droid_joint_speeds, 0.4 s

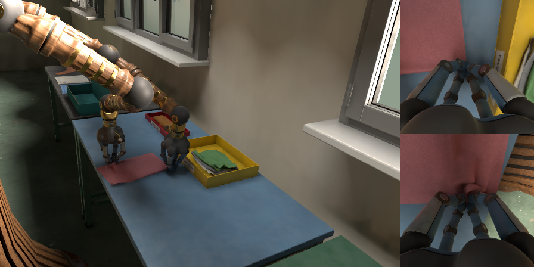R joints 11 58 -115 93 54 -70 -46, 450 108 28, 0 0 -100, -78 62 0, 4, tips 0 -17 179, 16 0 178, 1 7 182, -12 -3 180. L joints -4 61 -102 47 68 -73 -75, 696 -52 25, 0 21 -98, 71 69 15, 1, tips 0 9 181, 14 2 179, 1 -12 181, -10 -2 184. Torso joints 550. Base. Camera 104 -1315 808, 46 79 -40, 88 -48 6

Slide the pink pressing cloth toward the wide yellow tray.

[0.01, -0.01, -0.01, 0.04, -0.02, -0.01, 0.03, 0.69, 0.000, -0.033, -0.001, 0.033, -0.001, -0.001, 0.001, 0.045, -0.003, -0.039, 0.001, -0.001, 0.00, 0.00, 0.00, 0.00, 0.00, 0.00, 0.00, 1.00, 0.000, 0.000, 0.000, 0.000, 0.000, 0.000, 0.000, 0.000, 0.000, 0.000, 0.000, 0.000, 0.000, 0.000, 0.000, 0.000]
